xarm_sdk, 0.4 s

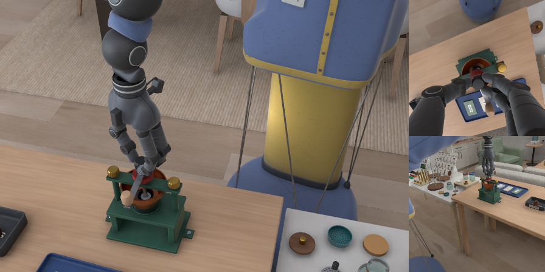R 739 -191 222, 0 0 -100, 25 97 0, 18, tips 0 -21 177, 15 20 178, -15 20 177. Camera 1332 227 925, -68 -31 -67, -41 91 0
arm.set_servo_cartesian([738.6, -191.4, 222.2, 180.0, -0.3, 165.7])
arm.set_gripper_position(102)
arm.move_thumb(0.0, -20.9, 176.6)
arm.move_index(15.2, 19.6, 178.1)
arm.move_middle(-15.2, 20.3, 177.4)

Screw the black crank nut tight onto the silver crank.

arm.set_servo_cartesian([737.8, -189.7, 222.2, 180.1, -0.2, 122.1])
arm.set_gripper_position(19)
arm.move_thumb(0.0, -10.3, 172.5)
arm.move_index(15.2, 10.2, 175.0)
arm.move_middle(-15.2, 12.7, 174.7)
